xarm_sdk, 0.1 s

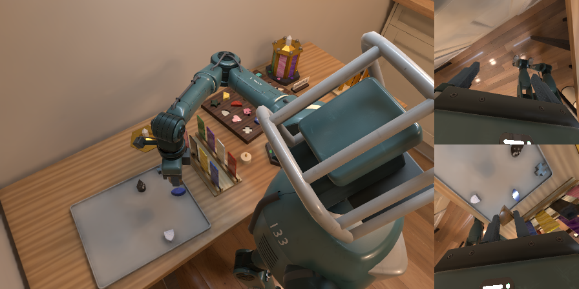R 369 -179 159, 1 0 -100, 13 -99 0, 30. L 311 362 233, 0 0 -100, 0 -100 0, 110. Base. Camera 208 296 922, 6 -62 -78, -99 -10 0
right.set_servo_cartesian([368.7, -179.2, 159.1, -180.0, -0.7, 7.5])
right.set_gripper_position(230)
left.set_servo_cartesian([311.4, 361.8, 232.5, 179.9, 0.0, 0.0])
left.set_gripper_position(850)
base.move(0.0, 0.0, 0.0)

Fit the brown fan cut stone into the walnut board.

right.set_servo_cartesian([339.7, -229.4, 181.1, -179.9, -0.2, 17.5])
right.set_gripper_position(0)
left.set_servo_cartesian([311.6, 361.7, 232.5, 180.0, 0.0, 0.0])
base.move(-0.1, 0.1, 0.0)
